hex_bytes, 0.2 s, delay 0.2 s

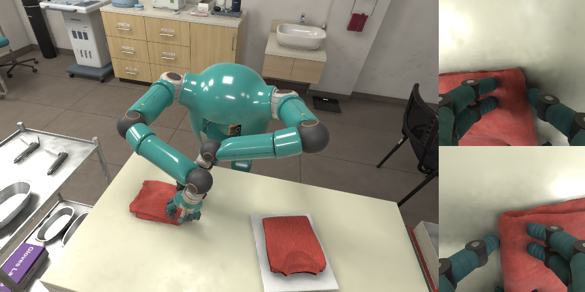R -92 760 524, -29 94 17, -93 -32 18, 30, tips 0 -23 145, 12 24 146, -12 24 146. L -75 758 620, -34 94 3, 83 31 -47, 29, tips 0 24 145, 12 -23 146, -12 -22 147. Base. Camera 1545, 3 64 76, 100 -5 0

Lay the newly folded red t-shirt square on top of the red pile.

80280A80E7D77F980DD7F8008048078007ED7FD8007EF7FD80180380881C828823D4E8007FC7FD8007EF7F98007F87F7800800800
